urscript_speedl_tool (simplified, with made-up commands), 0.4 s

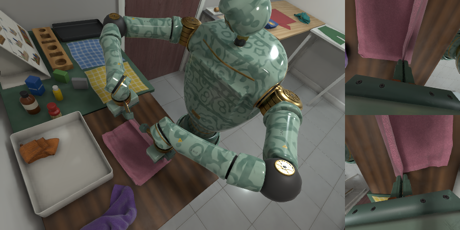R -60 642 471, 14 98 15, -74 20 -64, 4. L 97 639 298, 11 99 12, 73 -16 66, 3. Base. Camera 716, 17 78 61, 98 -21 0

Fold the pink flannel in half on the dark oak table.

right: speedl(in_tool([0.001, 0.184, -0.003, 0.46, 0.00, -0.01]), a=5)
right: rq_move(254)
left: speedl(in_tool([0.007, -0.159, 0.014, -0.47, 0.00, -0.01]), a=5)
left: rq_move(255)
set_base([0.000, 0.000, 0.000])
